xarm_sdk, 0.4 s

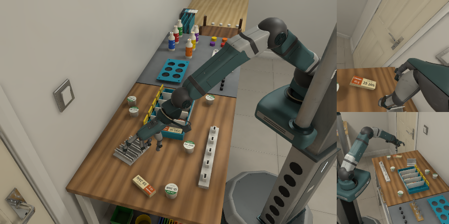R 193 701 148, 3 15 -99, 21 97 15, 67, tips 16 3 124, 21 42 64, 4 127 120. Base. Camera -370 969 866, 63 -41 -65, -55 -83 -1
arm.set_servo_cartesian([192.8, 700.8, 147.7, 171.4, -0.3, 167.7])
arm.set_gripper_position(593)
arm.move_thumb(15.8, 2.7, 124.3)
arm.move_index(20.6, 42.2, 63.9)
arm.move_middle(4.1, 127.1, 120.3)
base.move(0.0, 0.0, 0.0)

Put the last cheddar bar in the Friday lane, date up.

arm.set_servo_cartesian([129.5, 784.9, 145.4, 165.4, 0.5, 174.3])
arm.set_gripper_position(594)
arm.move_thumb(15.6, 2.7, 124.3)
arm.move_index(20.5, 41.7, 64.4)
arm.move_middle(4.3, 127.2, 120.2)
